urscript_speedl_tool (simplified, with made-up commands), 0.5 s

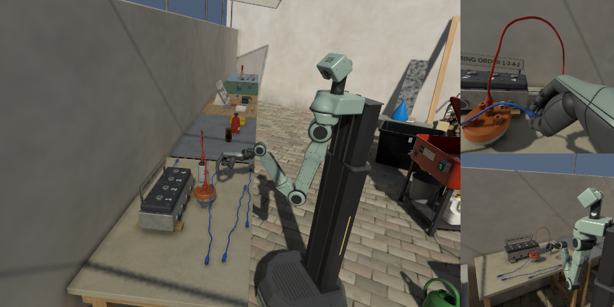R -26 726 1383, -50 82 -29, -80 -30 52, 10, tips 20 39 149, 31 68 150, 9 67 150, -14 51 67. Base. Camera 870, 2 40 91, 100 -4 0

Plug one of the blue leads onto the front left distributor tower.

speedl(in_tool([0.082, -0.008, -0.024, -0.41, 0.41, 0.41]), a=5)
rq_move(255)
set_thumb([0.000, 0.000, 0.000])
set_index([0.000, 0.000, 0.000])
set_middle([0.000, 0.000, 0.000])
set_ring([0.000, 0.000, 0.000])
set_base([0.000, 0.000, 0.000])
